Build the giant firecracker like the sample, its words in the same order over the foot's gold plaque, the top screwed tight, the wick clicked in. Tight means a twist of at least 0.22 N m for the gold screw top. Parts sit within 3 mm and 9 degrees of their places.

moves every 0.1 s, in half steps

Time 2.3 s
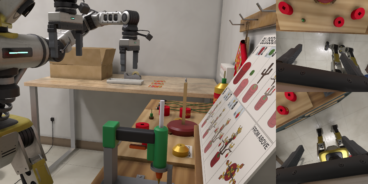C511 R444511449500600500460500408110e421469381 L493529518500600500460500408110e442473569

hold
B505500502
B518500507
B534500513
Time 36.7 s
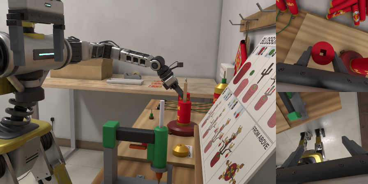C511 R449511381500600500467500406110e407485330 L561564542564576488483500401055e460510573

L484452465500538500500
L484452463500538500500
L484452463500538500500
L484452465502538500500
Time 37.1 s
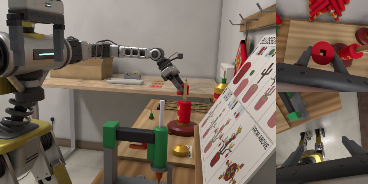C511 R449511381500600500467500406110e407485330 L558554535559576473459499409055e457510574

L482452466500536500500
L482452464500536500500
L484454465500538500500
L484452465500538500500
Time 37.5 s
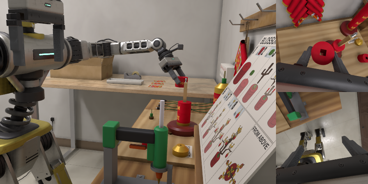C511 R449511381500600500467500406110e407485330 L554542527548576455432500427055e459509574

L482452466500538500500
L482454466500538500500
L484456465500536500500
L488460465500536500500
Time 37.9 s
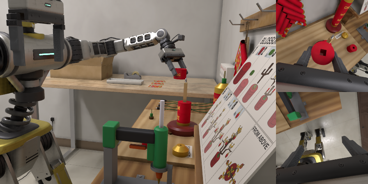C511 R449511381500600500467500406110e407485330 L550532519533576444414500449055e464508571

L490462467500538500500e532482481
L493468469500538500500e534478478
L495474468500536500500e536480476
L501480468500536500500e539484472
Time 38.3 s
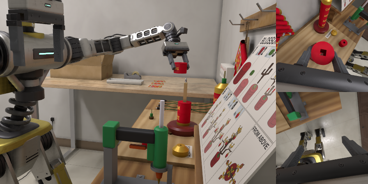C511 R449511381500600500467500406110e407485330 L548525512515576436403500476055e472504567

L505484469500536500500e543482467
L507490469500536500500
L509492471500536500500
L511496471500538500500
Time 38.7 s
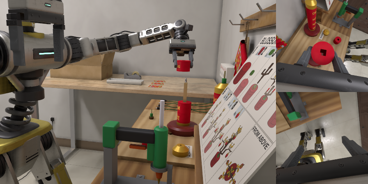C511 R449511381500600500467500406110e407485330 L550523505497575434400500505055e483500558

L513498472500536500500
L510500479500526500500
L506500485500518500500
hold
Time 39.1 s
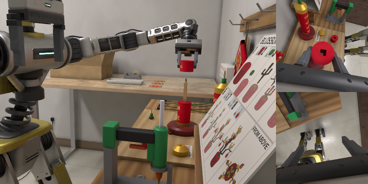C511 R449511381500600500467500406110e407485330 L552523501484575436403499523055e491498548

hold
hold
L500516502
L500534502
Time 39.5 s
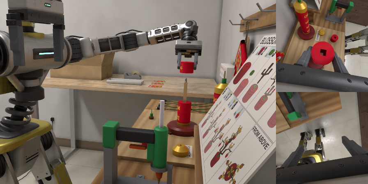C511 R449511381500600500467500406110e407485330 L552525501484575436403499523055e492499548

L500546502
L500550502e497512508
L502540500
L502530500
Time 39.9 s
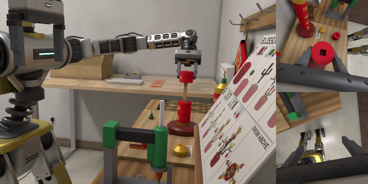C511 R449511381500600500467500406110e407485330 L552534501484575436403499523055e491502550

L500540500
L500560500
L500574500
L500574502
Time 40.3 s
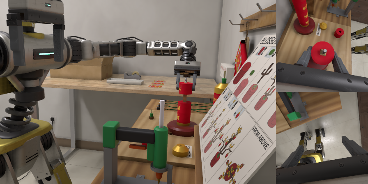C511 R449511381500600500467500406110e407485330 L552548501484575436403499523055e490506551

L500556500
L502534500
L500516500
L502508500500500498525
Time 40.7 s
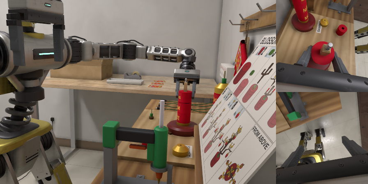C511 R449511381500600500467500406110e407485330 L552555501485575436403500523055e490510551

hold
hold
hold
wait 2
Re500500500 L504486516e502488498
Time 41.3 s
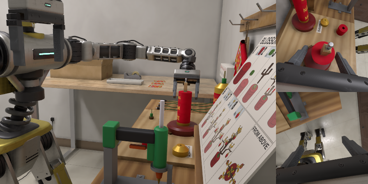C511 R449511381500600500467500406110e407485330 L552555501485575436403500523080e490510551

L505470532500502502500
L503450530500510500500
L499438512502520500500
L487444469502530500500
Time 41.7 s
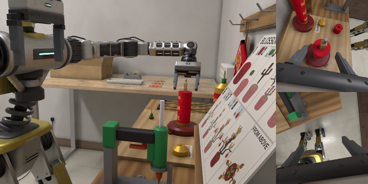C511 R449511381500600500467500406110e407485330 L553545506480576438405500531080e492506548

L474460424500536500500
L468470407500538500500e524482457
L466472405500538500500
L464478407500538500500
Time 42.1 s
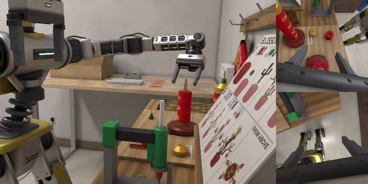C511 R449511381500600500467500406110e407485330 L547537488463576446417500556080e498502539

L462488411500538500500
L458504422500538500500
L452520431500538500500e514502460
L448542441500536502500e513508466
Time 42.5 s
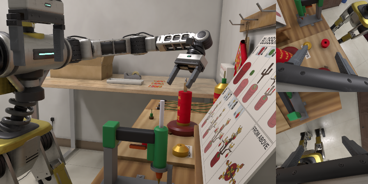C511 R449511381500600500467500406110e407485330 L537538470449576460438500578080e503502528

L445562454500536502500
L443580470498532500500
L444590484498528500500
L445594494500526500500e500534502
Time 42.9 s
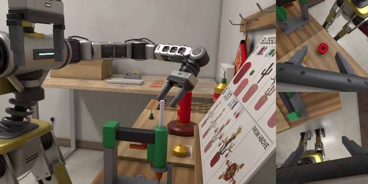C511 R449511381500600500467500406110e407485330 L525555462440575473459500591080e504509525

L449592495500524500500e500530498
L459574496500518500500
L472550499500512500500
L488524499
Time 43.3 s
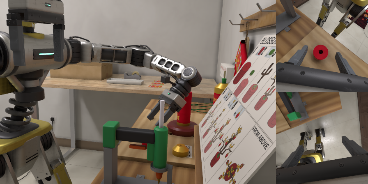C511 R449511381500600500467500406110e407485330 L515571462437575482473500596080e504515525

hold
L500500500
hold
L500502500
L494516499
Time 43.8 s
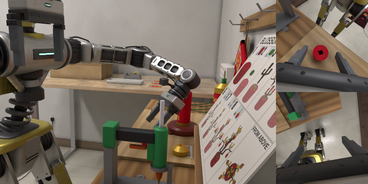C511 R449511381500600500467500406110e407485330 L515573461437575482473500596080e504515525

L486532497500500500497
L486550497
L492562497
L498554498
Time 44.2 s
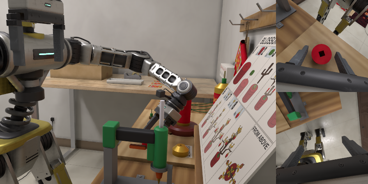C511 R449511381500600500467500406110e407485330 L512584461436575483473499596077e503521524

L500536500e499510494
L500518500
L500508500
L500504500
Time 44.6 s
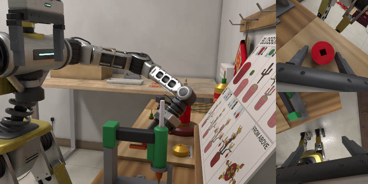C511 R449511381500600500467500406110e407485330 L512588461437575483473500596077e504522523

hold
L500500500500500500475
hold
hold
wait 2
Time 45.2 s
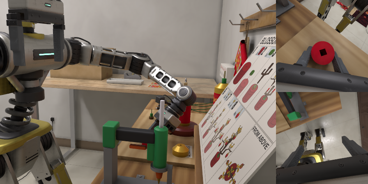C511 R449511381500600500467500406110e407485330 L512588461437575483473500596055e504522523

hold
L500496500
L500478500
L502460500500496500500
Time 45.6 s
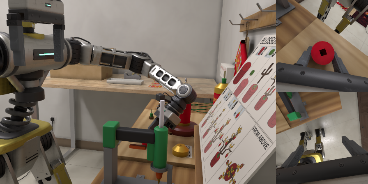C511 R449511381500600500467500406110e407485330 L512585461437575482473500596055e504522523

L504454500500482500500
L506456501500470500500
L508464501500464500500
L508472501500462500500e485482544
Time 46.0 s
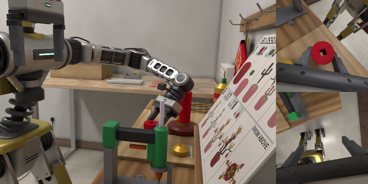C511 R449511381500600500467500406110e407485330 L514576461443576468451499587055e501518531

L508474501500462500500e483482544
L508476501498462500500e481484544
L508476501498464500500
L510474501500464502500
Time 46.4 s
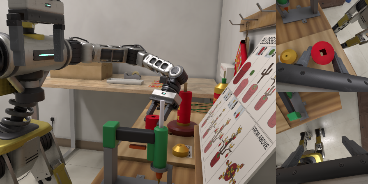C511 R449511381500600500467500406110e407485330 L516570461454576453428500570055e497514541

L510476501500462502500
L508476501500462500500
L508476501500464500500
L510476501500464500500
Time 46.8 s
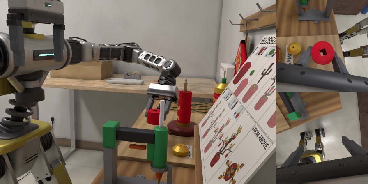C511 R449511381500600500467500406110e407485330 L518565461469576442411499546055e492512549

L510476503500462500500
L510476503500462500500
L508474501500464500500
L508476501500464500500e476480523
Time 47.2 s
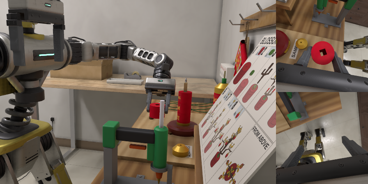C511 R449511381500600500467500406110e407485330 L520560462487576436402500519055e486510555

L510476503500462500500e478482522
L511476505500462500500
L508476503500462500500
L510476503500462500500
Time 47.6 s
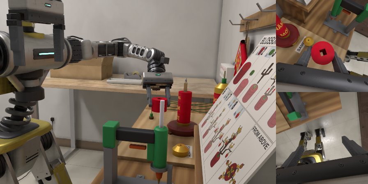C511 R449511381500600500467500406110e407485330 L522554463507576435401500489055e482507560

L510476503500462500500
L508476503500462500500
L510476503498462500500
L511476505498462502500
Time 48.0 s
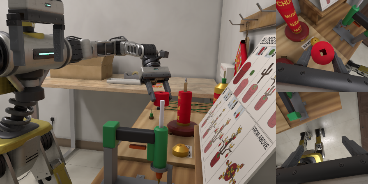C511 R449511381500600500467500406110e407485330 L524549463526575439408500461055e479505562

L509476505500462502500
L508476503500462500500
L510474503500462500500
L511476505500462500500
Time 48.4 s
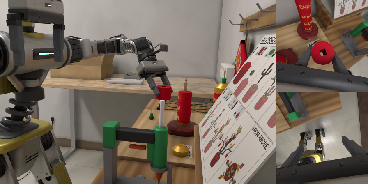C511 R449511381500600500467500406110e407485330 L526543465542575450423500436055e480504561

L509478505500462500500e514482484
L509476505500462500500e516476482
L509476505500462502500
L509476505500462502500
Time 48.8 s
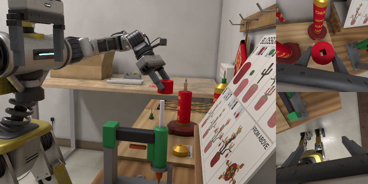C511 R449511381500600500467500406110e407485330 L528538466554576464445500417055e484499557

L509476505500464500500
L509476505500464500500
L511478509500462500500
L513480513500462500500
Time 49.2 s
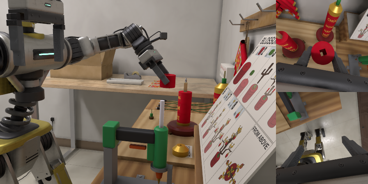C511 R449511381500600500467500406110e407485330 L531533467563576481471500404055e489495550

L516480518500462500500
L517482524500462500500
L519484530500462500500
L524486534500462500500e505482487
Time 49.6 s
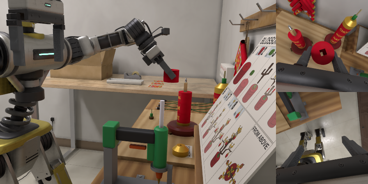C511 R449511381500600500467500406110e407485330 L535529473565576500500500400055e492492545

L526488537500464500500
L527488541500464500500
L529490547500462500500
L531492549500462500500
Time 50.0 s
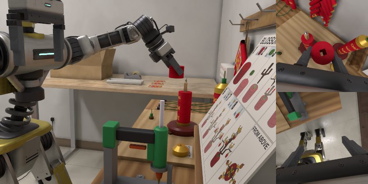C511 R449511381500600500467500406110e407485330 L541526483563576518528500404055e492490544

L531492549500462500500
L531492549500462500500
L529490549502464500500
L529490549502464498500
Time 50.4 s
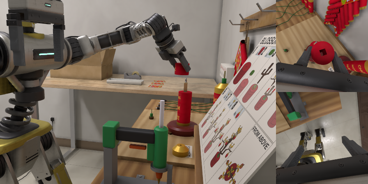C511 R449511381500600500467500406110e407485330 L548524494555576536554500416055e493490542

L531492549500462498500e503490490
L529492547500464500500e505490487
L522492536500472500500
L515496525500482500500
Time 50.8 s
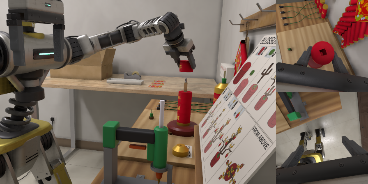C511 R449511381500600500467500406110e407485330 L553523503545576548573500432054e494488540

L507498511500490500500
hold
hold
hold
L500516500
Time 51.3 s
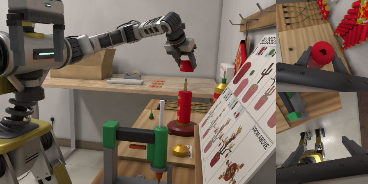C511 R449511381500600500467500406110e407485330 L554523504543576549575500434055e495489539

L500532500
L500546500
L498550500
L498540500
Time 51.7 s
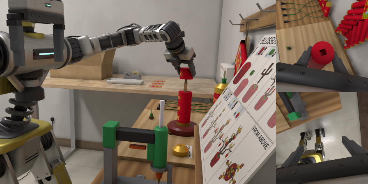C511 R449511381500600500467500406110e407485330 L554530504543576549575500434054e495492540

L500528500
L500534500
L500544500
L500540500e502510500
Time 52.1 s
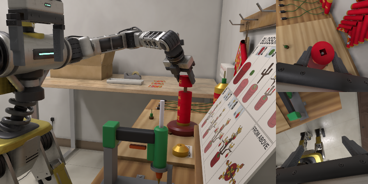C511 R449511381500600500467500406110e407485330 L554540504543576549575500434055e496496541

L500528500e502504498
L500516500e500500500
L500508500500500500526e500500500
hold
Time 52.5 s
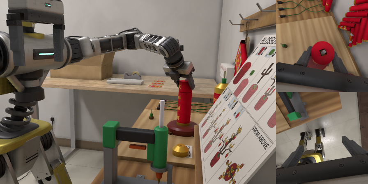C511 R449511381500600500467500406110e407485330 L554544504543576549575500434062e496496541

hold
hold
hold
hold
L491490489
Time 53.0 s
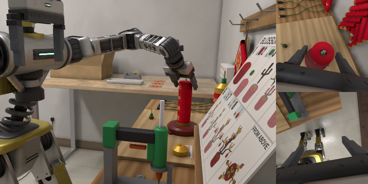C511 R449511381500600500467500406110e407485330 L554544504543576549575500434080e496496541

L479478476
L467470453498500502500
L459474434493500507500e512472463
L466504423485500514500e515476454
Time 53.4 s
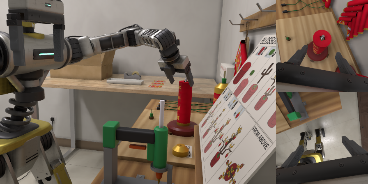C511 R449511381500600500467500406110e407485330 L546539492541579546575500434080e498492535

L477540420480498518500e519498454
L486562421476498521500
L490568421474498521500
L492570422474498523500
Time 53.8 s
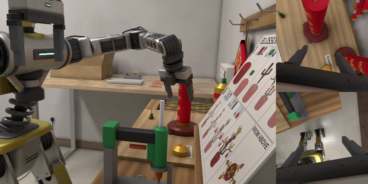C511 R449511381500600500467500406110e407485330 L543552474527591531576500435080e503495526

L492568422474500523500
L492568422474500521500
L492568422476498519500
L492568424476498521500
